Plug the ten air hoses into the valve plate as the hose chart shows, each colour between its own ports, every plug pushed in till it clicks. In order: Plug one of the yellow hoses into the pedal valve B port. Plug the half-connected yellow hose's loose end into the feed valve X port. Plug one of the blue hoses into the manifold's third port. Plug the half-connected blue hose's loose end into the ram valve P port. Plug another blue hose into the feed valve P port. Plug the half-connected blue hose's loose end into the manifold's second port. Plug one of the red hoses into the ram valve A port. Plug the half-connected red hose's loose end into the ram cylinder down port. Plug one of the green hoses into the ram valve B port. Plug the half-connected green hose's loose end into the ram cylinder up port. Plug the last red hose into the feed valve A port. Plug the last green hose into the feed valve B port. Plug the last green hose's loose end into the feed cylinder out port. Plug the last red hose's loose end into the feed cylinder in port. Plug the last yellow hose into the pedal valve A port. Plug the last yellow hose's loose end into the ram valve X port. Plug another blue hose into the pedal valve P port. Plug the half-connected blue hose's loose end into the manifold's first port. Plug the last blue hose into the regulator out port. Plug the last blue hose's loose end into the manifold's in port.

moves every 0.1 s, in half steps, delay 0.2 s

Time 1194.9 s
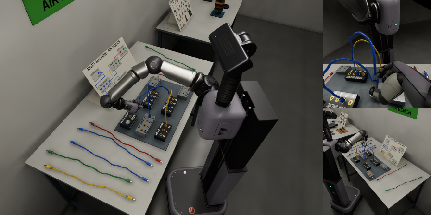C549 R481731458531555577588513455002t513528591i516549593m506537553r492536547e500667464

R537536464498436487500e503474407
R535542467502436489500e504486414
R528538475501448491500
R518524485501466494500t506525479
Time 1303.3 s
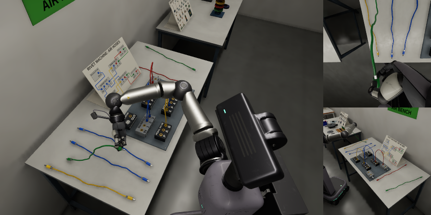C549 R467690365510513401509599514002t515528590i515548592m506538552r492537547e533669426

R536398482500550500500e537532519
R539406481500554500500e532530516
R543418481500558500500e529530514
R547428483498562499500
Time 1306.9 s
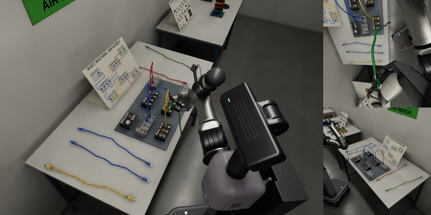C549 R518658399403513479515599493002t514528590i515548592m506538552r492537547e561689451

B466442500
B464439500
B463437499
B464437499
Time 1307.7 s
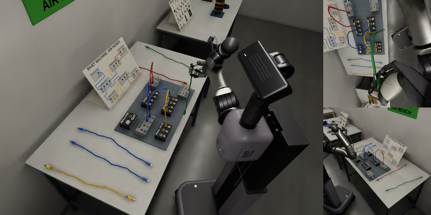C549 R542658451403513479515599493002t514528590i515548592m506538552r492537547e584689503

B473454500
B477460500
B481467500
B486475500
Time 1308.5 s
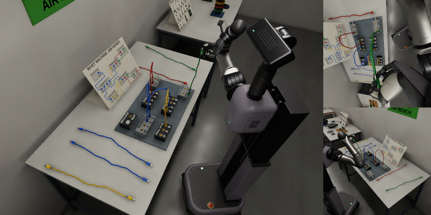C549 R556658483403513479515599493002t514528590i515548592m506538552r492537547e597688532

hold
hold
hold
hold
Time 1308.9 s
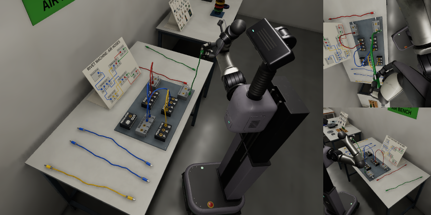C549 R556658482403513479515599493002t514528590i515548592m506538552r492537547e597689532

hold
hold
hold
hold
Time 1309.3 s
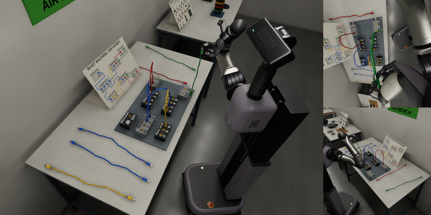C549 R556658483403513479515599493002t514528590i515548592m506538552r492537547e597689532

hold
hold
hold
hold
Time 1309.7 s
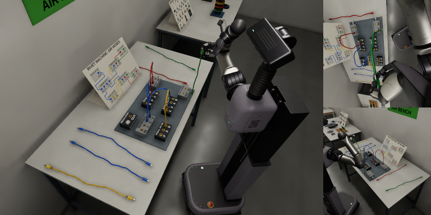C549 R556658483403513479515599493002t514528590i515548592m506538552r492537547e597689532

hold
hold
hold
R503500518500498500500
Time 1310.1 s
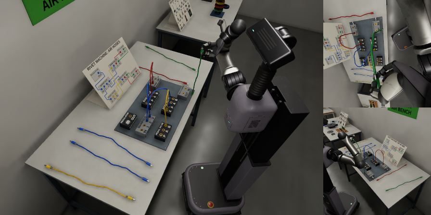C549 R556658483403513479515599493002t514528590i515548592m506538552r492537547e597689532

R507500539500496500500e521532500
R510500562500494500500e542542499
R513500573t501513494i504485488e562538497
R515498578503496499500t501517492i504482486e572534496
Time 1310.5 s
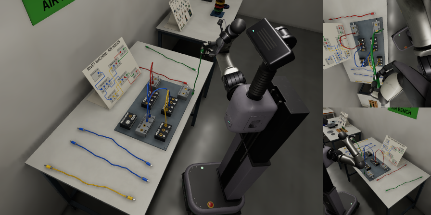C549 R557659488404513477515599493002t514528590i515548592m506538552r492537547e600693532

R508498590503496499500t502519490i505480484e571532493
R494498610502494501500t503522487i506479481e562522490
R473502623502492501500t503524485i506477478e544518491
R453504628500492500500t503525484i506476477e521506496
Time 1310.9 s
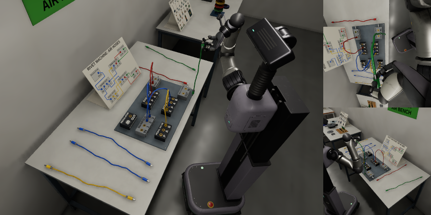C549 R558658501404513475516599494002t515528590i515548592m506538552r492537547e611698531

R433506623500492500500e502492501
R420508618501494498500
R407514608503494499500i506476476
R402522598502494501500
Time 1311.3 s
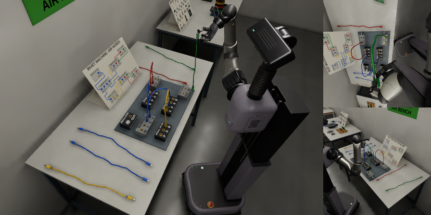C549 R551659522406513469516599494001t515529590i516548592m506538552r492537547e613697530

R395540578504494500500
R392556555507496500500
R400572525518498497500
R414582501529500494500
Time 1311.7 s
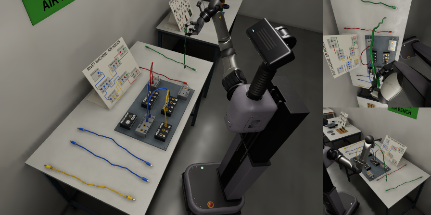C549 R535664538407514465516599496001t515529590i516548592m506538552r492537547e608694531

R432588481540502491500
R447590472545502489500
R459592467548502489500
R468594463548500489500
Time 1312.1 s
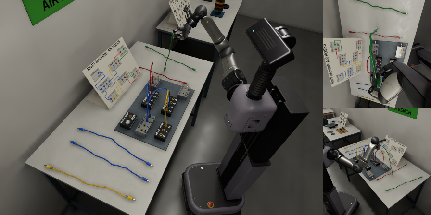C549 R522678539408523468520597512001t515529590i516548592m506538552r492537547e609695531

R474594462547500490500t503522486i506477478
R479594460548498493500t502520489i505479481
R482592459550496497500t501517491i505480484e531500495
R485590461551492500500t500513494i504484487m500501499r500500499
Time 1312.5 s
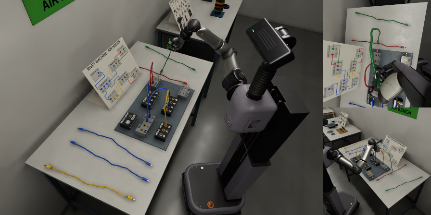C549 R516694534410536477526589538001t515529590i516548592m506538552r492537547e613696531

R486586464552488502500t499511496i503486490
R487584467553482505500m500500501
R489580471553480508500t500512495r500500501
R490578473553476508500t501513494i503486489
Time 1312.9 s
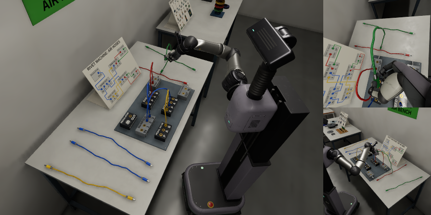C549 R513711528411542485523571566003t514527591i516548592m506538552r492537546e618696530

R491574476553474508500t501515493i503484488
R490572478553472505500t501513494i503486490
R489572480552470502500t502516492i504484487
R488574481551468500500t501514493i503485489m500500499
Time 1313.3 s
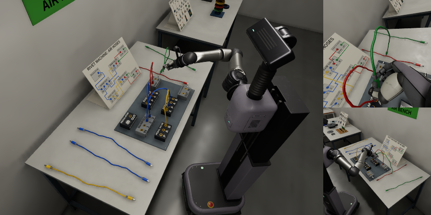C549 R512724524411543485509548587003t514527591i516547591m506538553r492537547e620695529

R486578480549468499500t502516492i504484488
R484580479548472498500t502519490i504482485
R483582478544478496500t503521487i505480482
R478580478538486494500t504524485i506478480m500500501
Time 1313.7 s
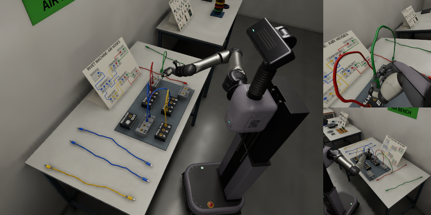C549 R509737521414548483492521597002t514528591i516547591m506538552r492537547e617694530

R479574481531494495500t504526483i506476478
R480564483521498496500
R486544487513500498500t502521487i505479482m500500499
Rt501517490i504482485r500500499
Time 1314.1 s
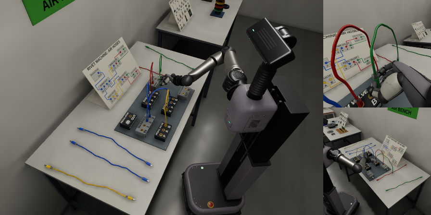C549 R507749519416553487487504599002t515528591i515548591m506538553r492537547e604694532

R498506496503500499500t501513494i504485489
Rt501511495i503486490
hold
Rm500500501r500500501
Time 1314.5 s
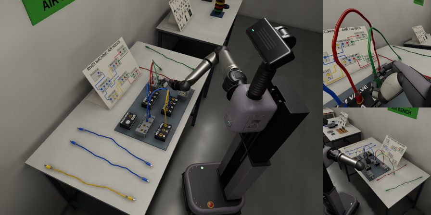C549 R505753518417554489487500599002t515528591i515548591m506538552r492537546e600693532

hold
hold
R499500497
hold
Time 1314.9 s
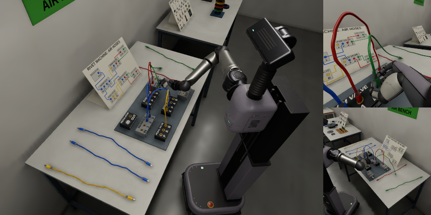C549 R505753518417554489487500599003t515527591i515547591m506538553r492537547e600693532

hold
hold
hold
hold
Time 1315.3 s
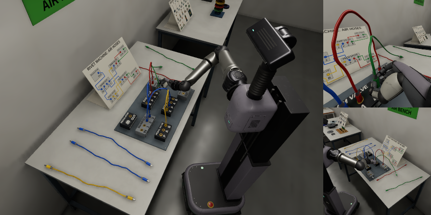C549 R505753518417554489487500599003t515527591i515547591m506538553r492537547e599693532

hold
hold
hold
hold
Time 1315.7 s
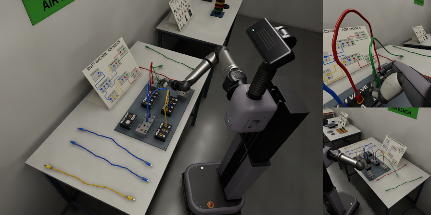C549 R505753518417554489487500599003t515527591i515547591m506538553r492537547e599693532

hold
hold
hold
Rt500513494
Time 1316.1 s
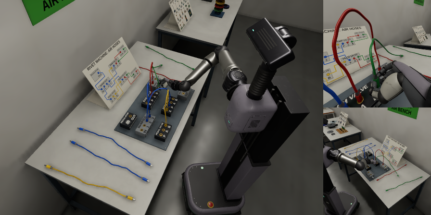C549 R505753518417554489487500599003t515527591i515547591m506538553r492537547e599693532

hold
hold
hold
hold
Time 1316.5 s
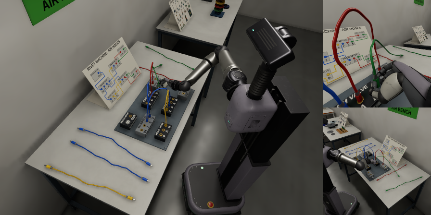C549 R505753518417554489487500599003t515527591i515548591m506538553r492537547e599693532

hold
hold
R497500498
R485508498505500503500
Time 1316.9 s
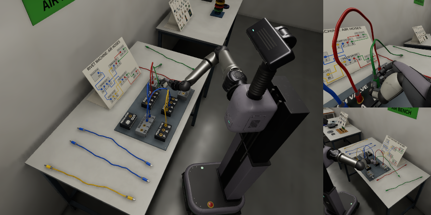C549 R505753518417554489487500599003t515527591i515548591m506538553r492537547e599693532

R469518501509500505500
R459524499512500507500
R456524500511500509500
R470516499
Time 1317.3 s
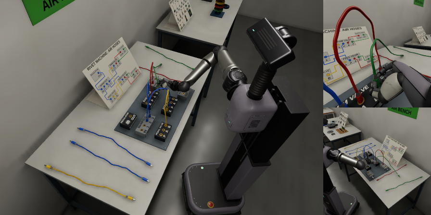C549 R501756518416553491487496599003t515527591i515548591m506538553r492537547e592693531

R485508498505500503500
hold
hold
hold
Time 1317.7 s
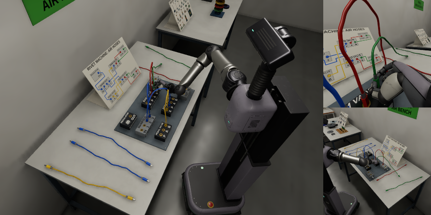C549 R497758518414551492487492599003t515527591i515548591m506538553r492537547e586693530

hold
hold
hold
R501500498502500501500
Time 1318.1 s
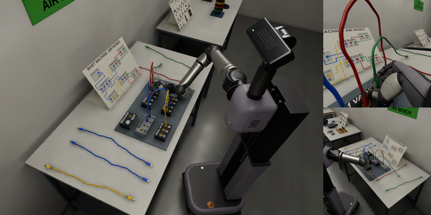C549 R497758518414551492487492599003t515527591i515548591m506538553r492537547e585693530

R498504499504500500500
R498508499
R500508500
R500508500
hold
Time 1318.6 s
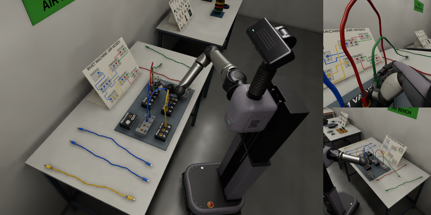C549 R497759518414551493487490599003t514527591i515548591m506538553r492537547e584693529

R501504498
R502502497
R502504497
R501506498
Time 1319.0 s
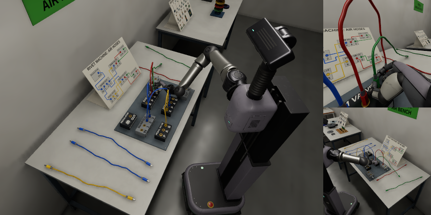C549 R497760518414551493487490599003t514527591i515548591m506538553r492537547e583693529

hold
hold
hold
hold
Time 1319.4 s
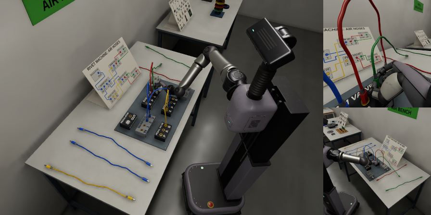C549 R497761518414551493487490599003t515527591i515548591m506538553r492537547e582693529

hold
Rt501516492i503484489
Rt501518489i504482486
Rt502521487i505480484
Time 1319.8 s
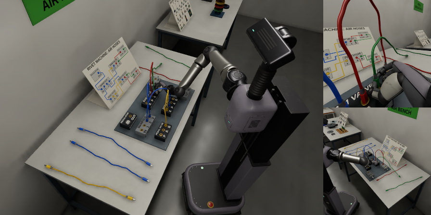C549 R497761518414551493487490599002t515528591i516547591m506538553r492537547e582693529

Rt503523485i505479481
Ri505479482
Rt501519490i504482486m500500499r500500499
Rt500514493i503485489
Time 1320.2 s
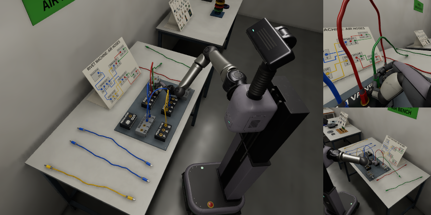C549 R497761518414551493487490599002t515528590i516548591m506538553r492537547e582693529

R500502496500500493500t500512494i503487491
R501506498497502482500
R501510498493502473500
R504514498491502467500t500515493i503484489m500500501r500500501
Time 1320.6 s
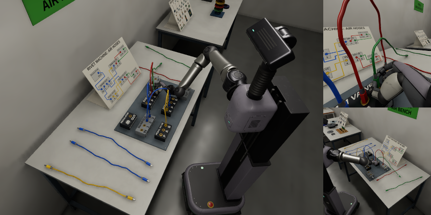C549 R497761518417555494487492599002t515528590i515548591m506538552r492537546e583693529

R504514498494496471500t500518490i504482486
R504512498498484480500t501520488i505480484
R502506497499482490500t502523486i505478482
R504506498t502525483i505477479
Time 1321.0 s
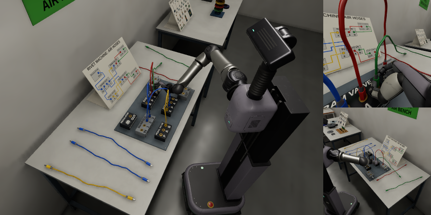C549 R497763518426566489482497598002t516528590i516548591m506538553r492537547e585692530

Rt502526482i506476478
hold
hold
hold
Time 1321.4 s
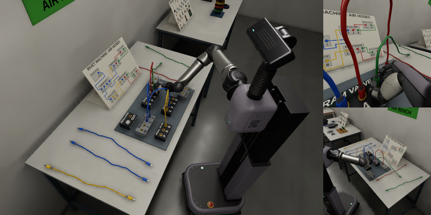C549 R497763518427567486479497598002t516528590i516548591m506538553r492537547e587692530

hold
hold
hold
R501502498500500500500t501519489i504481486
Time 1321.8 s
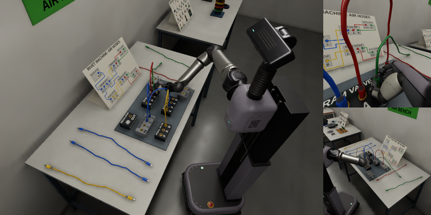C549 R497763518427567486479497598001t516529590i516548591m506538553r492537547e587692530

R501498498500502500500t500506498i501493497
R502496497500510500500t500499500i500501500
R503494495500516500500t500498500i500502500
R501496494500516500500t500497499i500503499
R500496496
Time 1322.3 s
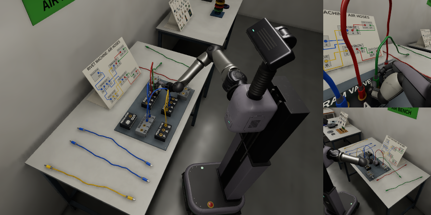C549 R498763518426567489483497598005t516527591i516550592m506538553r492537547e586692530

Ri500502500
hold
hold
Rt500501500m500499503r500499502
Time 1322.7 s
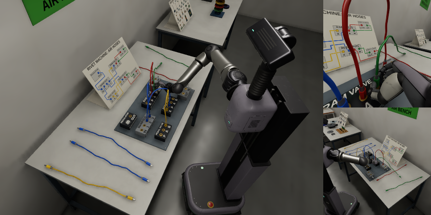C549 R498762518426567492487497599008t516524590i515552591m506538553r492537547e585692530

Rt499501500i499501500m500500505r500499504
Rt499504500i500495500m500499509r500497508
Rt499504500i500495500
Rt499504500i500495500
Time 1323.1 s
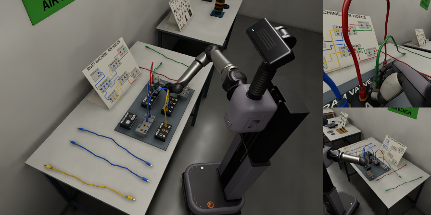C549 R498762518426567492487497599006t515526590i515552592m506537558r492535551e585692530

Rt500503499i501496498
Rt502513493i503486491m500500498r500501498
Rt503522484i505479482m500500497r500500497
R501502498t504525482i506477480
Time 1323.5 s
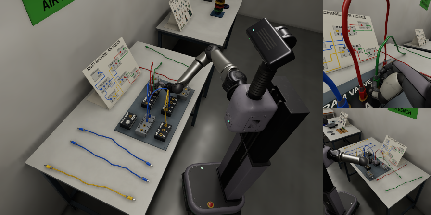C549 R498762518426567492487497599002t515528590i516549591m506537561r492534554e585692530

R504508498t503524483i505477481m500500497r500500498
R505510496t502520487i505480485r500500498
R505510496t501517490i504482488m500500497r500500498
Rt501519488i504480485r500500498
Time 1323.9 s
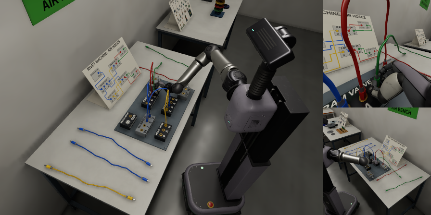C549 R498763518425566492487497599001t516530589i515549592m506537558r492534551e584692529

Rt501521486i505478483m500500497r500500498
Rt502523484i506476481r500501498
Rt502524483i506475479m500500498r500501498
Rm500501498
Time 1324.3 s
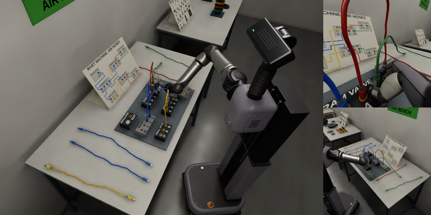C549 R498763518425566492487497599001t517530589i516549592m506537554r492534549e584692529

R504510498499498497500r500501499
R505516496499484497500
R506522497499470497500
R506522497499458497500
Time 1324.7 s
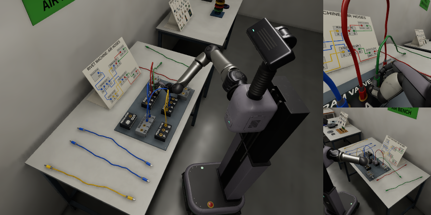C549 R498763518426566490483496598001t517530589i515550592m506538553r492535547e584692529

R506520497498452496500
R505518499498450496500
R504518498498454496500
R504518498499480497500
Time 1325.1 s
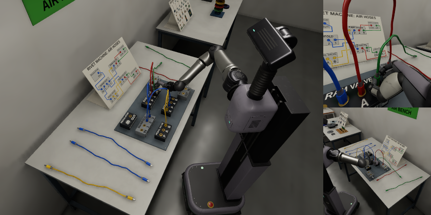C549 R498764517430566473461496592000t519531588i515550592m506538553r492536547e593693531

R505518496499512497500
R506518494498536496500
R506518494498544496500
R507518495498532496500
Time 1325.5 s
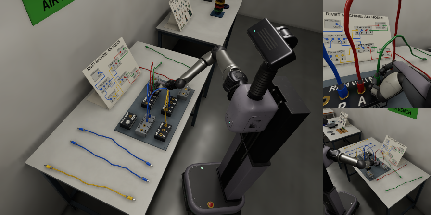C549 R498764517430566475463496593000t520532588i515550592m506538553r492536547e593693531

hold
hold
hold
hold
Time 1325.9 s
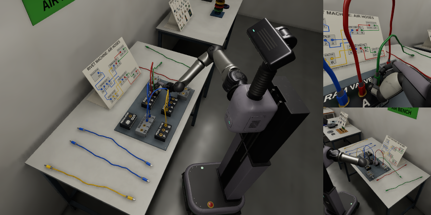C549 R498764517427566482473496596000t519532588i515550592m506538553r492536547e588692530

hold
hold
hold
R507520495497518498500
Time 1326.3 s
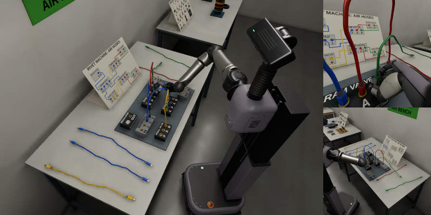C549 R498764517427566482473496596000t519532588i515550592m506538553r492536547e588692530

R507520492497528498500
R508522491498514496500
R507522492498486496500
R507522495498464496500
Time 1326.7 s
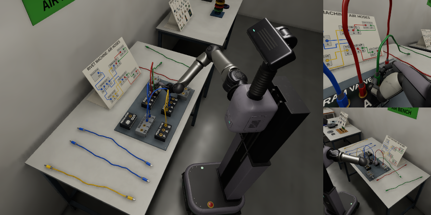C549 R498764517426566489482496598000t520533587i515551592m506538553r492536547e584692529

R507520500498454496500t499520487r500501499
R504520500498452496500
R504520500498456496500
R505520499498482496500
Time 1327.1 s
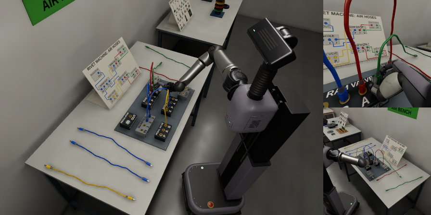C549 R498764517431566471458496591000t520534587i515552592m506538553r492536547e592693531

R506520497498508496500
R505520496498520496500
hold
hold
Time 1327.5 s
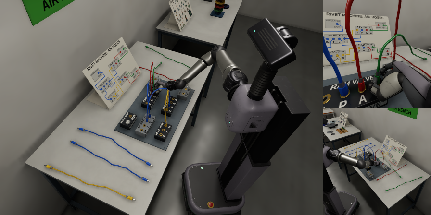C549 R498764517431566471458495590000t520534587i515552592m506538553r492536546e593693531

hold
hold
hold
hold
